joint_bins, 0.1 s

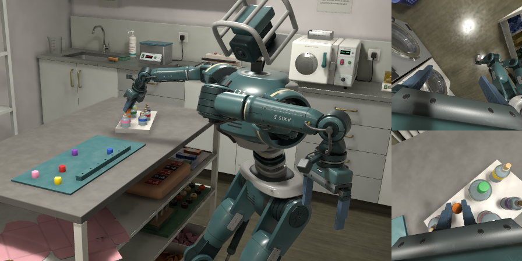R joints 96 111 -101 81 -105 57 28, 269 -775 86, 30 -40 -86, -80 -60 0, 23. L joints 109 13 79 112 70 89 53, 164 571 203, 0 0 -100, 0 -100 0, 110. Torso joints 384. Base. Camera 817 1320 706, -38 -87 -32, -92 39 4

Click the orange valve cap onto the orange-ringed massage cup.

128 128 128 129 127 128 129 90 128 128 128 128 128 128 128 255 128 128 128 128
